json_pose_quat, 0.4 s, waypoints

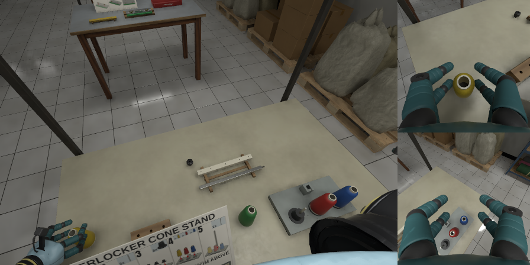R 180 -611 394, 46 -59 -66, -79 -62 0, 55, tips 19 -36 131, 19 36 131, -19 36 131, -19 -36 131. L 395 291 107, 64 -40 -66, -53 -85 0, 36, tips 19 26 131, 19 -26 131, -19 -28 131, -19 28 131. Base. Camera 121 -27 783, 59 -22 -78, -35 -94 0
{"right": {"position": [0.180, -0.611, 0.394], "rotation": [0.180, 0.819, -0.400, 0.371], "gripper": 0.055, "thumb": [0.019, -0.036, 0.131], "index": [0.019, 0.036, 0.131], "middle": [-0.019, 0.036, 0.131], "ring": [-0.019, -0.036, 0.131]}, "left": {"position": [0.395, 0.291, 0.107], "rotation": [0.114, 0.876, -0.250, 0.396], "gripper": 0.036, "thumb": [0.019, 0.026, 0.131], "index": [0.019, -0.026, 0.131], "middle": [-0.019, -0.028, 0.131], "ring": [-0.019, 0.028, 0.131]}, "base": [0.000, 0.000, 0.000]}

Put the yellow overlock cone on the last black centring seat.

{"right": {"position": [0.180, -0.611, 0.395], "rotation": [0.182, 0.820, -0.398, 0.369], "gripper": 0.056}, "left": {"position": [0.396, 0.291, 0.147], "rotation": [0.114, 0.875, -0.254, 0.397], "gripper": 0.021, "thumb": [0.019, 0.018, 0.131], "index": [0.019, -0.018, 0.131], "middle": [-0.019, -0.027, 0.131], "ring": [-0.019, 0.027, 0.131]}}
